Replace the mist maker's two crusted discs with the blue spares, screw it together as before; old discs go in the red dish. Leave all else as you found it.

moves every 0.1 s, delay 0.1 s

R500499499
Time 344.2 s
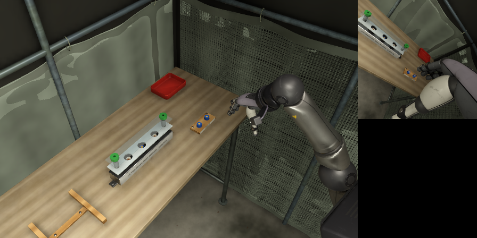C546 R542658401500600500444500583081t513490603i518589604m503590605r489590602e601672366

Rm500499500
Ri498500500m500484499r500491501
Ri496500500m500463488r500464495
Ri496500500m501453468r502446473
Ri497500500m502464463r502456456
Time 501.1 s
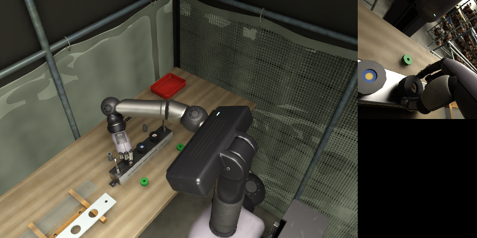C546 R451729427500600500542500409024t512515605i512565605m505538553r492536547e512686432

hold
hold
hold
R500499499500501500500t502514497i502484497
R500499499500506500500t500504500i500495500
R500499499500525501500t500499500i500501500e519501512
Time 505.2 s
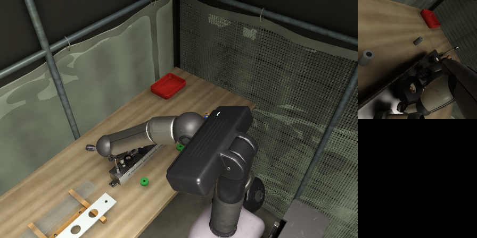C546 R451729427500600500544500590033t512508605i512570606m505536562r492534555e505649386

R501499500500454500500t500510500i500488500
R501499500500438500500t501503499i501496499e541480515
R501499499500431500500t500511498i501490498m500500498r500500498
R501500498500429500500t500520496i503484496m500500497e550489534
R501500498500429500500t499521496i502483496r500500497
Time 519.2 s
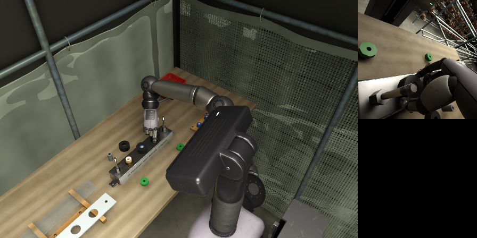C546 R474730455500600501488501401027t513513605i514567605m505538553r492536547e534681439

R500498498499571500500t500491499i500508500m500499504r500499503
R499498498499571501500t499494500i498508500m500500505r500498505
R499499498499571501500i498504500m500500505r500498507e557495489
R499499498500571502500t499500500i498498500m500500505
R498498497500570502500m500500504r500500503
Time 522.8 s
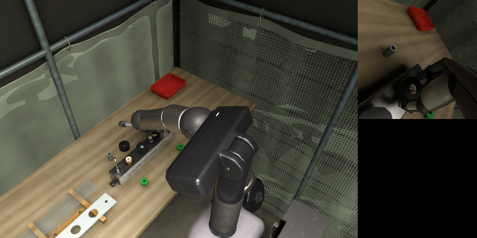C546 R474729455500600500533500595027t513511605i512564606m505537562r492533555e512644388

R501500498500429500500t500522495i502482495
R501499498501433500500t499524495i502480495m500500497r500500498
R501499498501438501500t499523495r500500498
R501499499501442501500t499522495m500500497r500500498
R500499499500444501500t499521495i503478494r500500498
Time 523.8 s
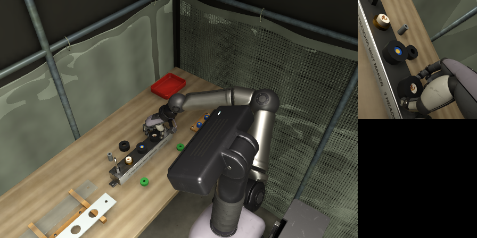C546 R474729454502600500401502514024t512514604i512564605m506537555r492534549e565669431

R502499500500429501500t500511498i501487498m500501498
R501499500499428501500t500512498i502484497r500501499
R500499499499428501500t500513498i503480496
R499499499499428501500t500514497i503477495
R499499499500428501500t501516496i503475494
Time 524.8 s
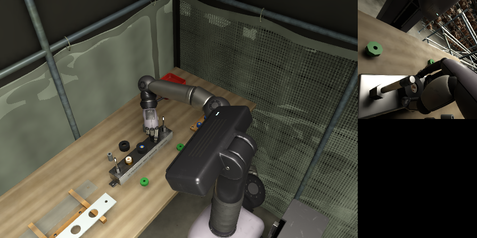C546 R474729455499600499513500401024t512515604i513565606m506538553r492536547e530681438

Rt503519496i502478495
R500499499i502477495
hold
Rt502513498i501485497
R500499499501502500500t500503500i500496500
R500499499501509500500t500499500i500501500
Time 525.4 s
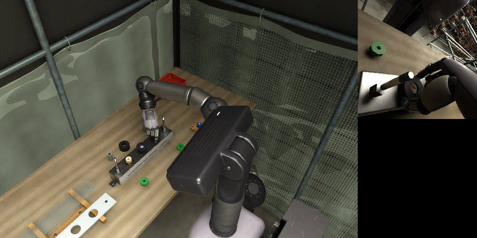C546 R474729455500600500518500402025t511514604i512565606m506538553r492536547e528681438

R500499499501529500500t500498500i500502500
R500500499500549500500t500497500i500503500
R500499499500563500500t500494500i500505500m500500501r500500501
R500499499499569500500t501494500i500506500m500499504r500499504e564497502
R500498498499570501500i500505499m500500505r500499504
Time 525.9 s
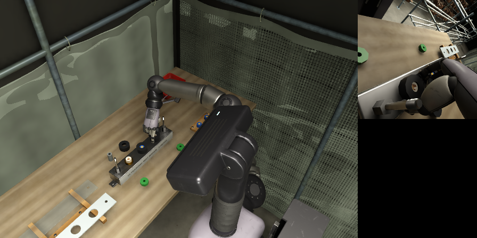C546 R475730455501600501464501407032t511510604i512571606m506538553r492536548e539680439

R500499498499571501500i500501500m500500505r500499505
R499498498500571501500t501499500i500499500m500500505r500499504
R498498497500571501500m500499504r500499504
R498498497500570502500m500499503
R498498497500567502500m500500502e505446465
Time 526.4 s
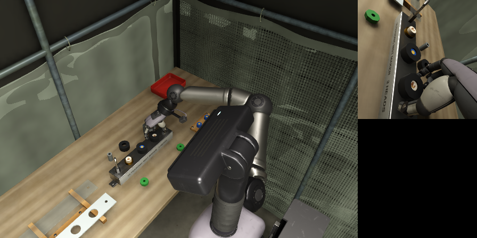C546 R475730455502600501402502480036t512506604i512572606m506537561r492534554e563676435

R499498498500563502500
R500498499500559502500
R501498500500558502500e432425426
R501498500500558502500
R500498500500560501500
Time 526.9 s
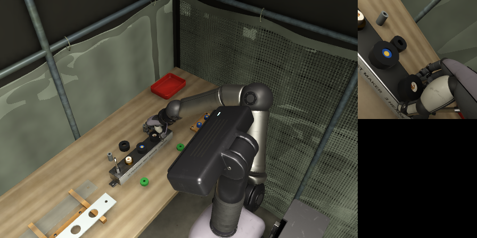C546 R475730454501600500422501562036t512506604i512572606m506537562r492534555e553649416

R499499500501564501500
R498499500501567500500e423501440
R498499500502569500500e437512461
R499499499501570500500
R499499499501571500500
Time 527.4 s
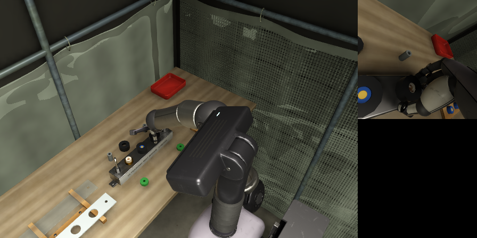C546 R475729455500600500503500600036t512506604i512572606m506537562r492534555e520641388

R499500497501566500500e460525504
R498500496500546500500
R500500497
R501499499500509500500
hold
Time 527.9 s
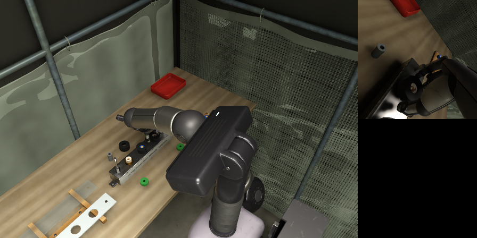C546 R474729455500600500567500575036t512506604i512572606m506537562r492534555e505649388

hold
Rt500501500
R500500499500499500500t500509500i500492500
R501500499500494500500t500512500i500489500
R501499499500475500500t500511500i500489500
R501499500500455500500t500499500i500490500
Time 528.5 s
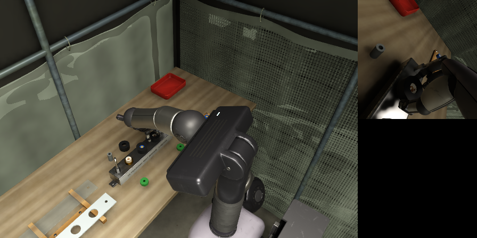C546 R474729455500600500566500575027t512512605i512566606m506537562r492534555e505649388

R501499499500439500500t500506499i501493499m500500499e540476499
R501499499500432500500t500515497i502487497m500500497r500500498
R500499498500429500500t500520496i502487496
R500499498500429500500t500521496i502484496m500500497r500500497e566489538
R500499498500432501500i502483496m500500497
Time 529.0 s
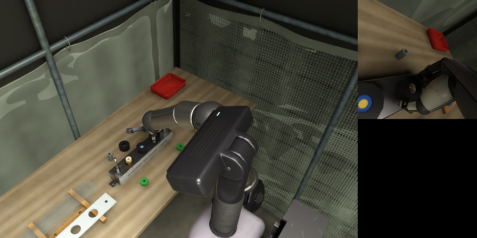C546 R474729455501600500494501600025t514513604i513563605m506537560r492534554e520641389

R500498498500435501500r500500498e587518571
R500498499500438501500t499518496i502481495m500500497r500500498
R500499499501441501500
R500499499500442501500i503480495m500500498r500500498
R500499499500439500500t499511498i503486497m500500498r500500498
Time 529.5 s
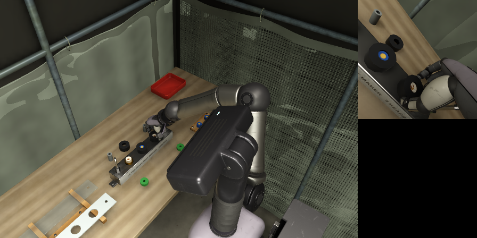C546 R474729455501600499417501556024t513515604i511564605m506537556r492534551e554650417

R501498500500435500500t499505499i503491499m500500498
R502498500500431501500t500506499i502492499r500501498
R502498500500429502500m500501499
R502498499499428502500t500508499i501490499m500501499
R501498499499428501500t500509499i501487498r500501499
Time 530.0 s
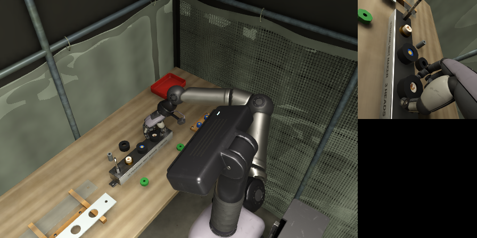C546 R474729455502600500405502469025t512514604i513565605m506537553r492535548e563677436

R500499499499428501500t500510499i502484497
R500499498500427501500t500511498i502481496r500501499
R500499498500428500500t501512498i503479496
R500499498500433500500t502515497i503477495
R500499498500453499500
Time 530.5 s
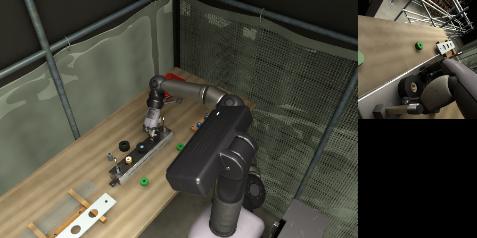C546 R474729455499600500476500403024t511516604i513566605m506538553r492536547e539680439

R500499498500474499500
R501499499i501479495
hold
hold
Rt504516497i503481496
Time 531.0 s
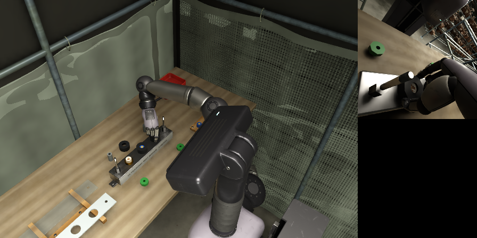C546 R474729455499600499518499402024t511515604i512564605m506538553r492536547e529681438

R500499499501501499500t502508499i502491499
R500499499501506499500t500499500i500501500
R501499499502525499500t500498500i500501500
R501499499502546499500t500497500i500502500
R500499499501562500500t500496500i499503500
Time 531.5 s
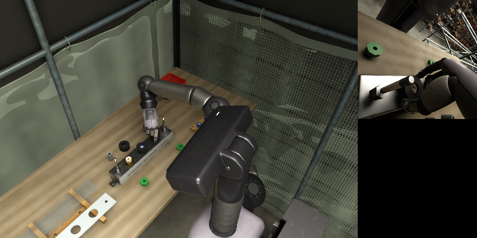C546 R474729455500600500504500400027t510513604i513567606m506538553r492536547e530681438

R500499499500569500500t501494500i500506500m500499503r500499503
R499499499499571501500m500499506r500498505e565496498
R499499498499571501500t502497500m500498506r500498505
R499498497500571501500i500500499m500499506r500499505
R499498497500571501500i500499500r500500504e546486484
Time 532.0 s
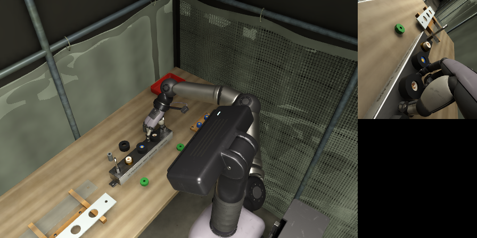C546 R475729455501600501420501441035t512507604i513573606m506536558r492534551e554678438

R498498497500571501500m500501503r500500503
R497498497500570502500
R498498498500567502500r500500501
R500498499500563502500
R502498500500560502500e429424421
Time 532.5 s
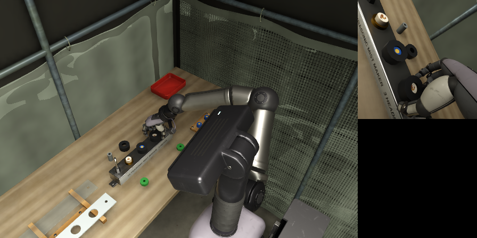C546 R474729454502600500406502534036t512507604i513572606m506537562r492534555e563662427

R501498501500558502500
R500498501501559502500
R499498500501562501500
R499498500501566500500e424502440
R499499499501569500500e436514459
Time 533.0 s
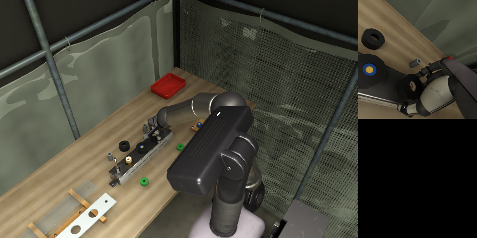C546 R475729455500600499463501593036t512507604i513572606m506537562r492534555e530640395

R499500499501571500500
R498500498501571500500e454524496
R498499497501567500500
R499500497501548500500e476518512
R500500498500527500500
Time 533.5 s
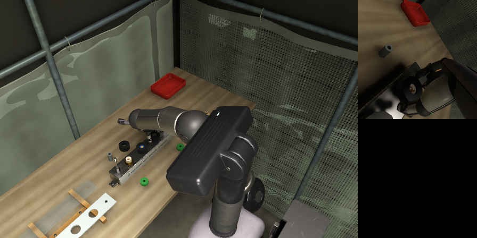C546 R474729455500600500557500582036t512507604i513572606m506537562r492534555e508647386

hold
R501499499
R501499499
hold
Rt500509500i500492500
R500499499500498499500t500512500i500489500
R500499499501486499500t500512500i500489500
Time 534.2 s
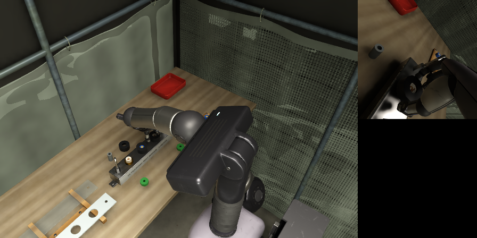C546 R474729455500600500569500573033t512508604i513570606m506537562r492534555e505649388

R500499500501465500500t500499500i500491500
R501499500500445500500t501506499i501493498m500500499r500500499
R501499499500434500500t501514498i502486497m500500497r500500498e546475503
R500499498500430500500t501523495i503483495
R500499498500429500500i502484496m500500497r500500497
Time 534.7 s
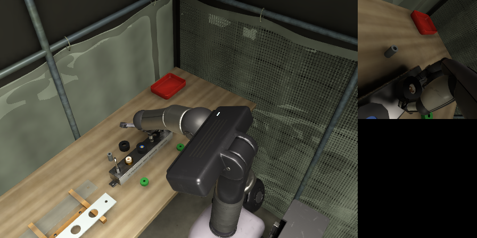C546 R474729455500600500526500597026t514511605i513562605m506537561r492534554e513644387

R500499498500430500500t500523495i502481495m500500497
R500499498500433500500r500500498
R500499499500436501500t499521496m500500497r500500498e588525575
R500499499500440501500i503479495r500500498e588546579
R500499499500442501500
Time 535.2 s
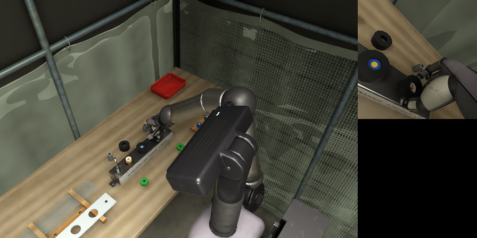C546 R474729455501600500435501576023t513515604i512564605m506537557r492534551e542642405

R500499499500441500500m500500498r500500498
R501499499500436500500
R502499500500432500500
R502499500500429501500t503520495m500501498r500501499
R502499500499428501500
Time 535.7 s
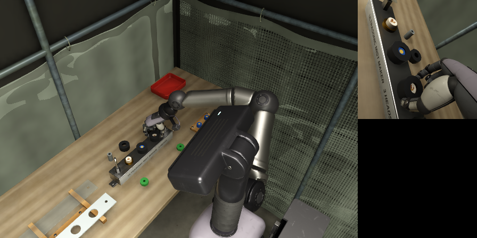C546 R474729454502600500400502499024t511515605i513564605m506537554r492534549e565671432

R501499500499428501500
R501499499499428501500
R500499499499427501500t501517496r500501499
R500499498500427501500
R500499498500428500500
